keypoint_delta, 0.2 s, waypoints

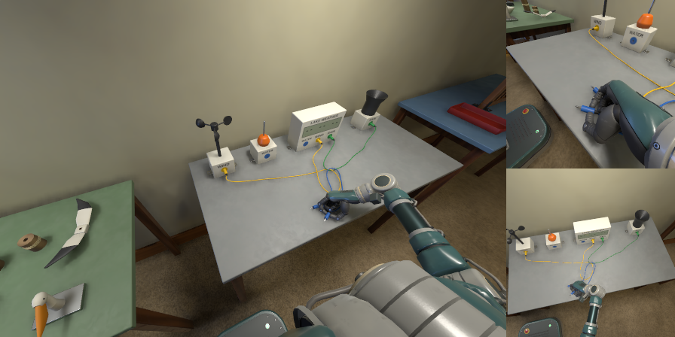R 279 649 337, -33 85 -41, -77 0 63, 1, tips 18 34 106, 19 57 107, 6 43 72, -10 40 65, -21 39 58. Base. Head -24 48. Camera 646, 0 74 67, 100 0 0

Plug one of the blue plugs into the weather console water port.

R501501500496500501503500495t501508496i502492497m500500497r500500497l501500498 B500500500
